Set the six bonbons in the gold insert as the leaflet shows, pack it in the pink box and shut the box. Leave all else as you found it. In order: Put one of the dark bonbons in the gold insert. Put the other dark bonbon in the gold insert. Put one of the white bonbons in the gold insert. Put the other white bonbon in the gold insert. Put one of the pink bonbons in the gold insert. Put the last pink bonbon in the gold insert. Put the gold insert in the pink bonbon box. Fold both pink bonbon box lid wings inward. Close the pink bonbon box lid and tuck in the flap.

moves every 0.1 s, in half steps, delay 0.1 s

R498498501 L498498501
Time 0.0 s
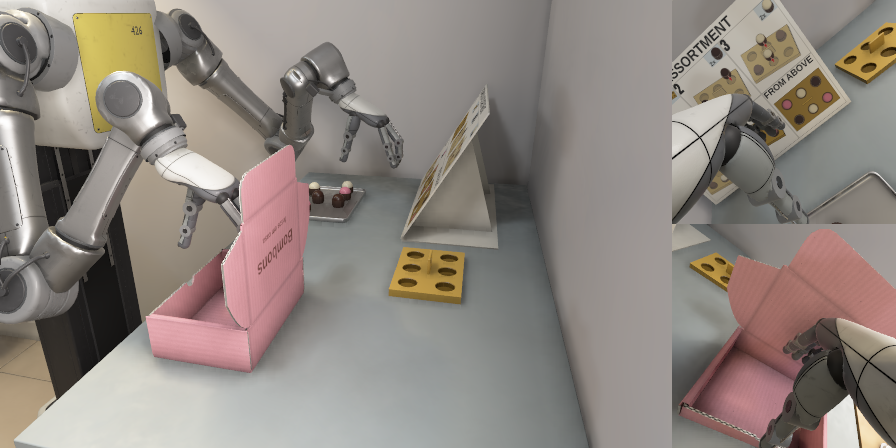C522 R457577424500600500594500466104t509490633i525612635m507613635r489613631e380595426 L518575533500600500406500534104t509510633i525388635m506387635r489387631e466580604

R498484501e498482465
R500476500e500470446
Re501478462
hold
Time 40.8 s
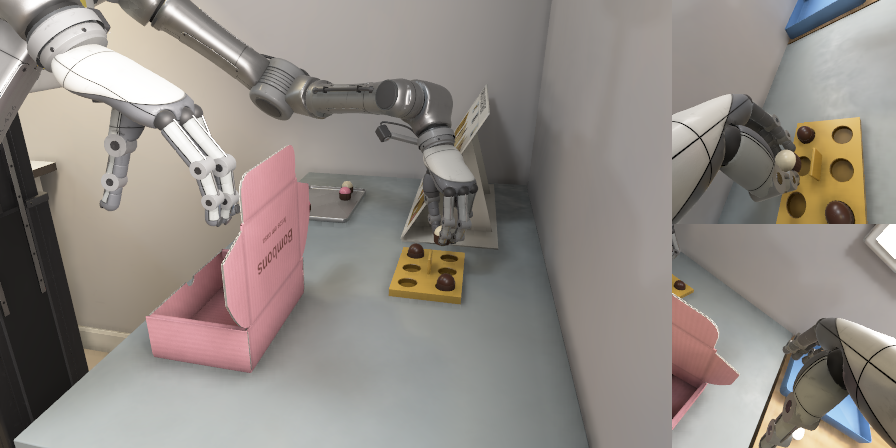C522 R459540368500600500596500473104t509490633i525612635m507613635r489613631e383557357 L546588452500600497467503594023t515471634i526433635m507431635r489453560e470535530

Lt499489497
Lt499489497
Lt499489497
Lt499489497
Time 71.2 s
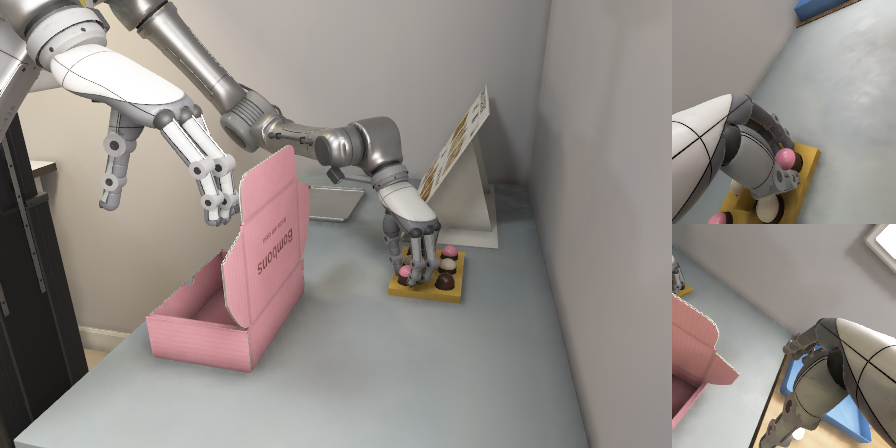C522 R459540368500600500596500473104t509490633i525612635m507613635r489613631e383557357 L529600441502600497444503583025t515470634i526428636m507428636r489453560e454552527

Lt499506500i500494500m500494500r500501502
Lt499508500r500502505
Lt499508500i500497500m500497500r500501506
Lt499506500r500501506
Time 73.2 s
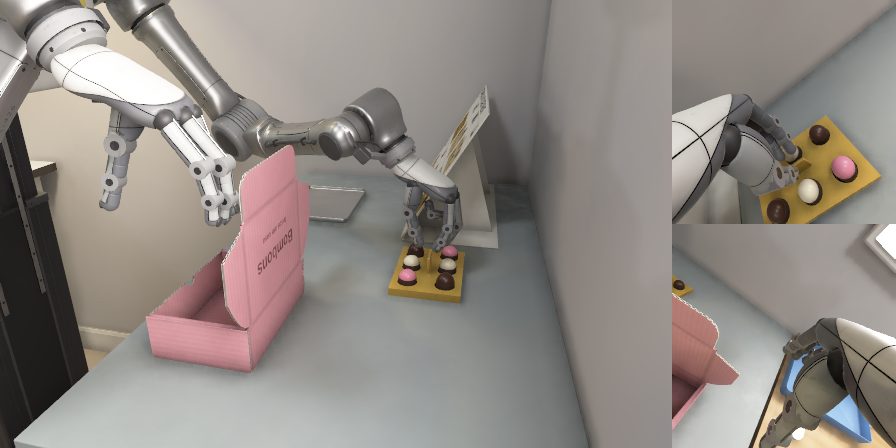C522 R459540368500600500596500473104t509490633i525612635m507613635r489613631e383557357 L539590452498600500405498531014t516465634i526434636m507434636r489456571e451554517

L499498503500498500500
hold
hold
L500512500
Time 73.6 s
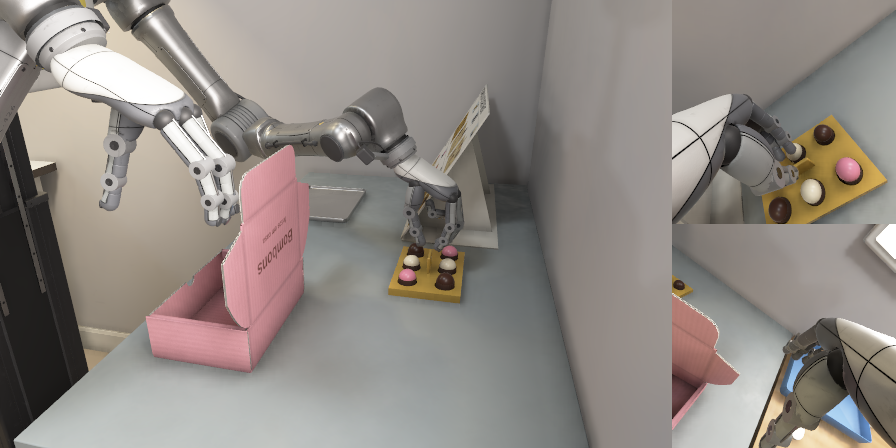C522 R459540368500600500596500473104t509490633i525612635m507613635r489613631e383557357 L540590452498600501404498527014t516465634i526434636m507434636r489456571e451554516

L500524500
L501528502
L499524503t500499500i500503500m500503500
L499516503t501496500i500506500m500506500
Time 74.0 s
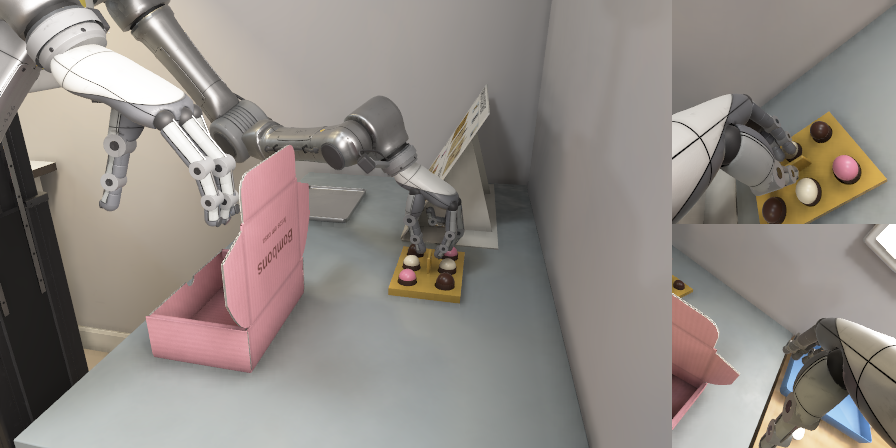C522 R459540368500600500596500473104t509490633i525612635m507613635r489613631e383557357 L540595452498600501404498527014t516464634i526434636m507434636r489456571e450555516

L498508501m500506499
L498502501t501496500i500506499m500506499
Lt501496500i500506499m500506499
Lt501496500m499500500
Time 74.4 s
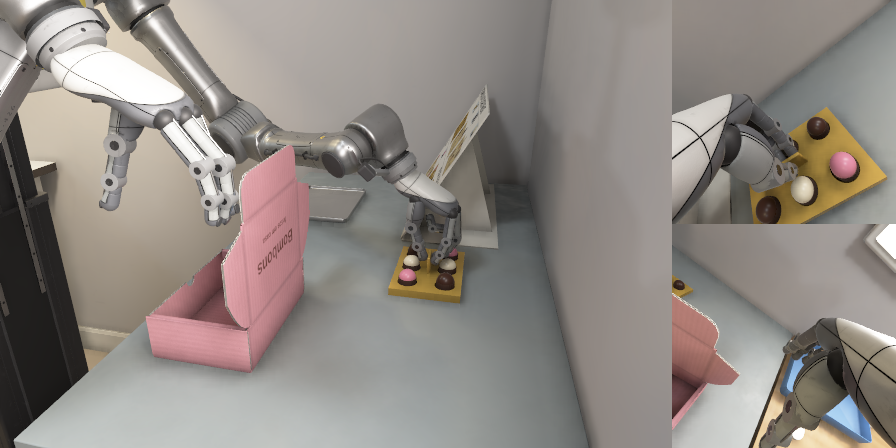C522 R459540368500600500596500473104t509490633i525612635m507613635r489613631e383557357 L540597452498600501404498527004t517461634i526440636m507441635r489456571e450555516

Lt501493498i499503499m499502499r500500499
L499494503t501485494i498506497m499506496r500500497
L499472503t502479491i497509496m500510495
L497444503t502480492i497510496r500500497
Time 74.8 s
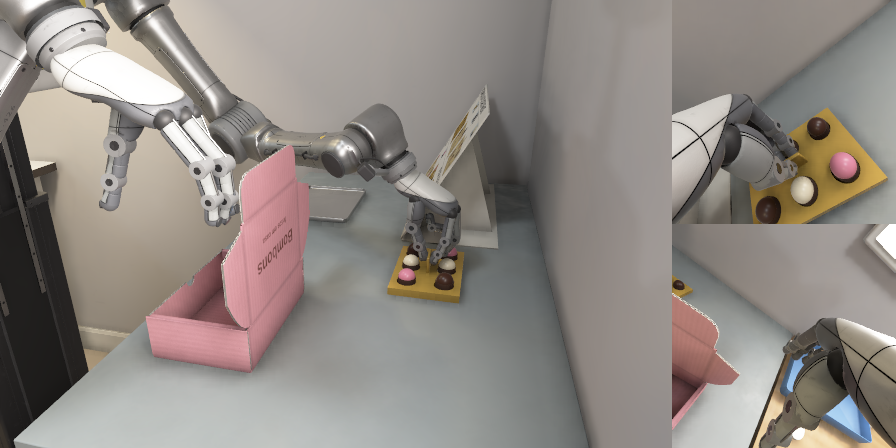C522 R459540368500600500596500473104t509490633i525612635m507613635r489613631e383557357 L540596452498600501404498527000t517459634i526442635m506442635r489456569e450555516

L487424510t502481492i497511495m499510495r500500497
L472418522t502481492r500500497
L449426540t502481493i497511496r500500497
L429440554t501481492r500499497
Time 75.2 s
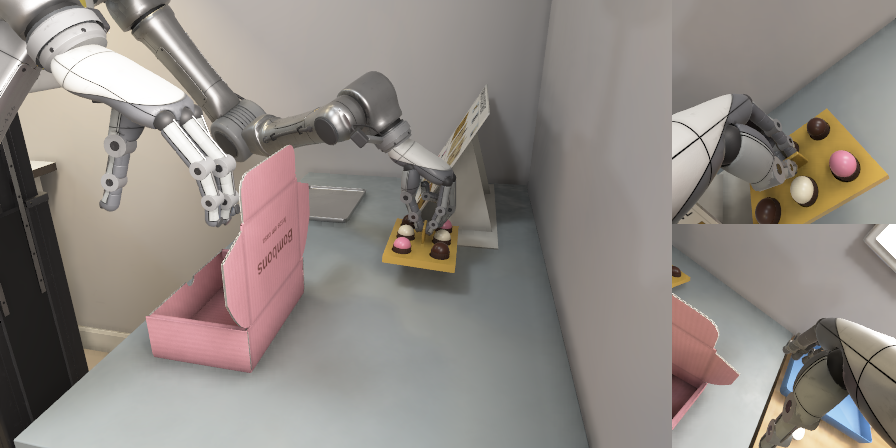C522 R459540368500600500596500473104t509490633i525612635m507613635r489613631e383557357 L537582455499600500404499527000t517458634i526442635m506443635r489456566e450554518

L418452563t501481493r500499497
L414456565t501481493m500509496r500499497
L411462562t501481493e456520552
L406468555t501480492r500499498e452518547
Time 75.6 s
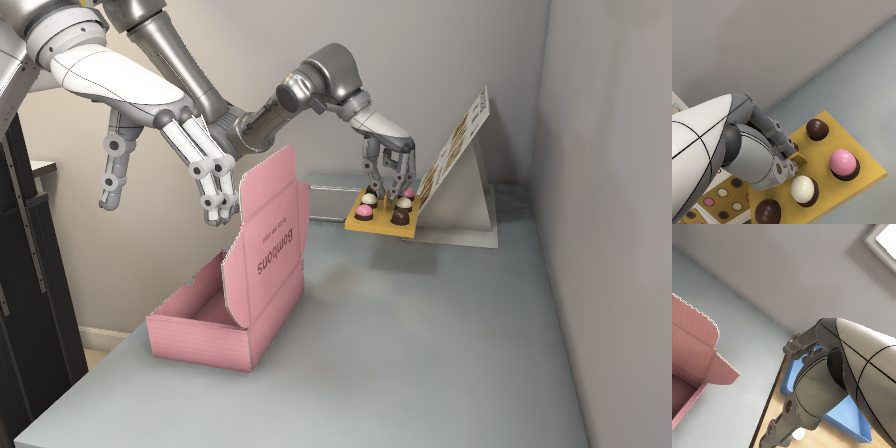C522 R459540368500600500596500473104t509490633i525612635m507613635r489613631e383557357 L520572467500600500404500527000t517458634i525442636m507443635r489455562e442560528

L399474549t501480492e445520541
L393480541t501480492r500499499e440520533
L390488533t501480492
L389494523t501480492
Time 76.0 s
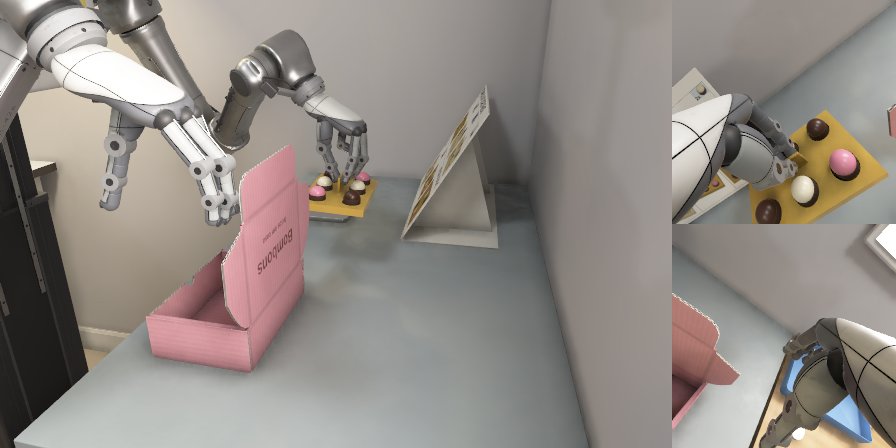C522 R459540368500600500596500473104t509490633i525612635m507613635r489613631e383557357 L500567476500600500404500527000t517458634i525442636m507443635r489454560e429564538

L389500503t501480492
L391504481t501480492
L405508452t501480492
L423512425t500480492
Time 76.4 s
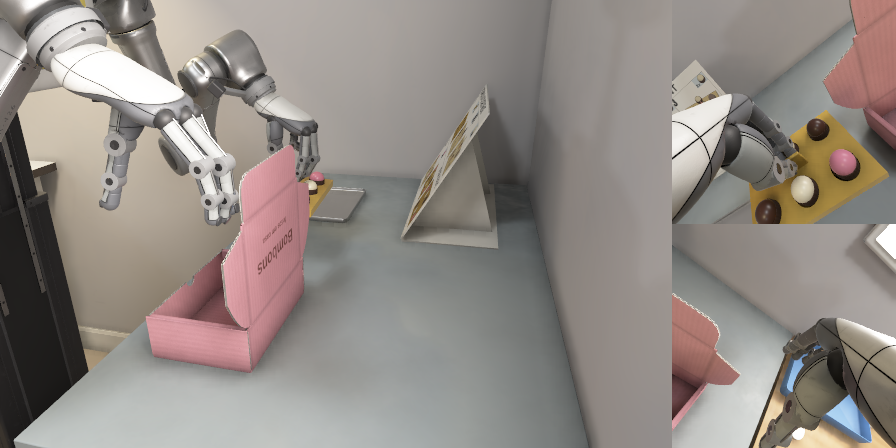C522 R459540368500600500596500473104t509490633i525612635m507613635r489613631e383557357 L478567476499600500404499527000t517458634i525442636m507443635r489454560e414568540

L445514406t500480492e491512430
L460514395t500481492e504508423
L468512392t500481492e508504417
L470512393t500481492e503502417
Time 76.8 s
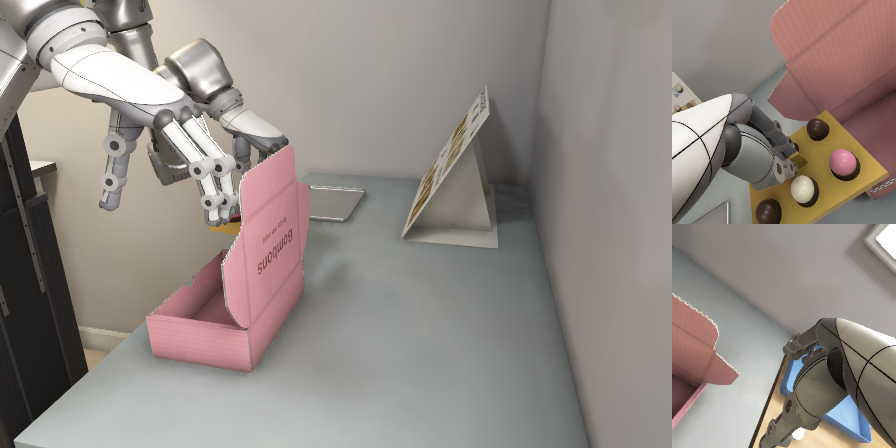C522 R459540368500600500596500473104t509490633i525612635m507613635r489613631e383557357 L467570456499600501404499527000t517458634i525442636m507443635r489454560e411571527

L470512393t500481492e501498418
L471512395t500481492e498494421
L472512397t500481492e516488433
L474510403t500481493e546482449
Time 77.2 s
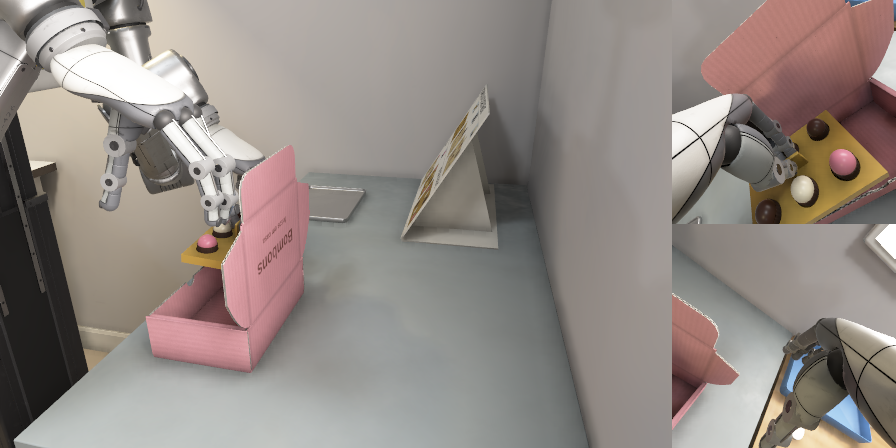C522 R459540368500600500596500473104t509490633i525612635m507613635r489613631e383557357 L462573434498600501404498527000t517458634i525442636m507443635r489454560e411571510

L478508425t500481493e558482466
L486506450t500481493e549484478
L492502475t500481492e528490489
Lt500481492e512496497
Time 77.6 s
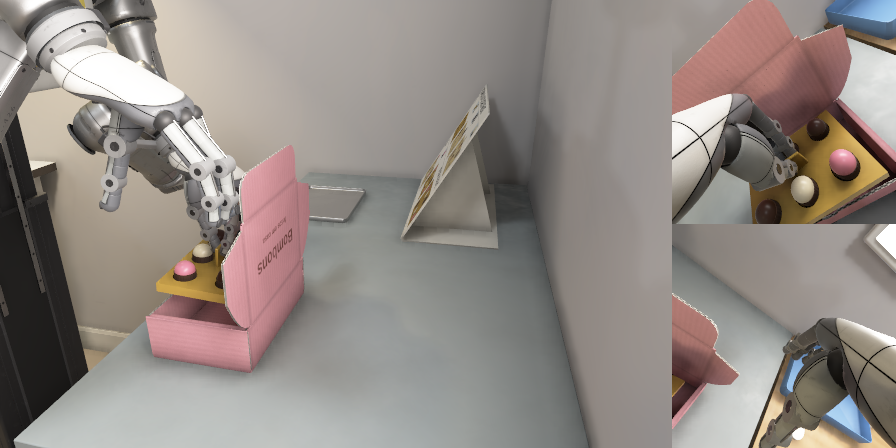C522 R459541368500600500596500473104t509490633i525612635m507613635r489613631e383557357 L458576419499600501404498527000t517459634i525442636m507443635r489454560e420567501

Lt499481492
Lt499481493i498510496
L501502502t499481493
L513518499t499481493
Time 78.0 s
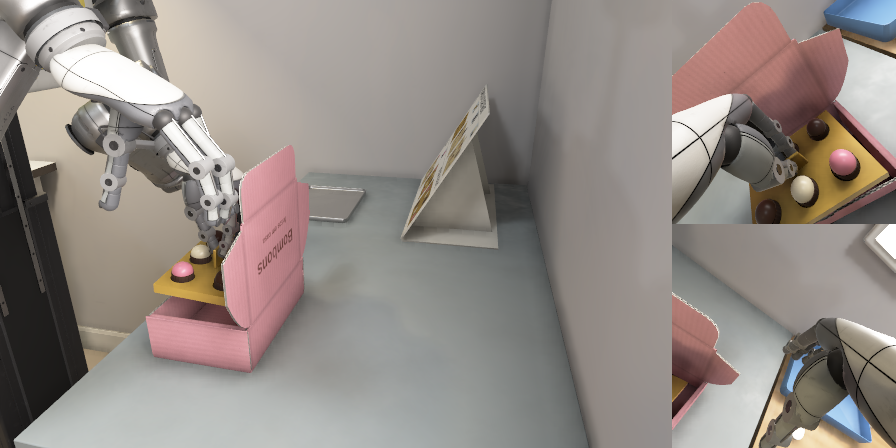C522 R459540368500600500596500473104t509490633i525612635m507613635r489613631e383557357 L458576418498600501404498528000t517459634i525442636m507443635r489454560e422567501

L525536497500502500500t499481493
L521554498t499481492
L509564501t499481492
L499562503t499481492
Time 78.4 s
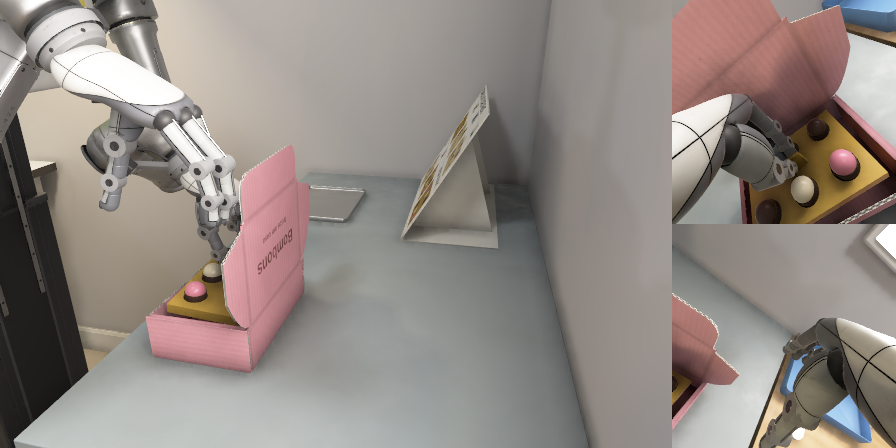C522 R459540368500600500596500473104t509490633i525612635m507613635r489613631e383557357 L462585418498600502404498528000t517459634i525442636m507443635r489454560e422567503

L497552503t499485495i499508497m499507497e496504521
L497540503t500495499i500503499m500502499
L499528503t500501500i500499500m500499500
hold
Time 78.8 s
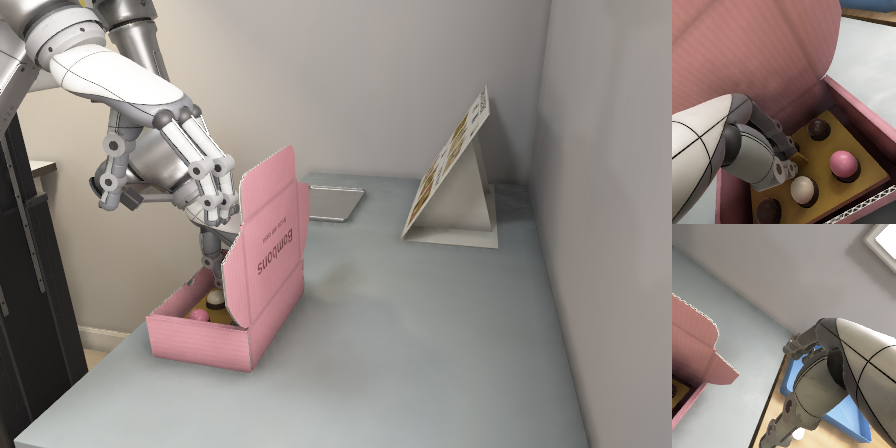C522 R459540368500600500596500473104t509490633i525612635m507613635r489613631e383557357 L462596418498600501404498528002t517460634i526442636m507442636r489454560e420568508

Li499499500
Lt500500499i499499500m500499500
L499500503t500502500i500497500m500497500
Lt499505500i500493500m500492500r500501503
Lt499505500m500493500r500502506
